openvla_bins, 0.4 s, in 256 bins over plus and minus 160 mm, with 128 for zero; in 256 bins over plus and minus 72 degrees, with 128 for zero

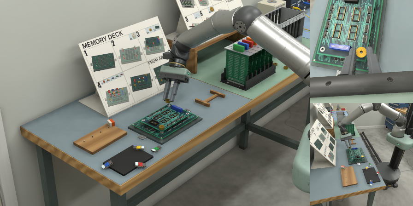R 53 -19 1981, -24 96 -15, -87 -15 47, 18. Base. Camera 1004, -2 -88 -48

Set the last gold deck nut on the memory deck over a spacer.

129 131 129 131 118 130 0 128 128 128
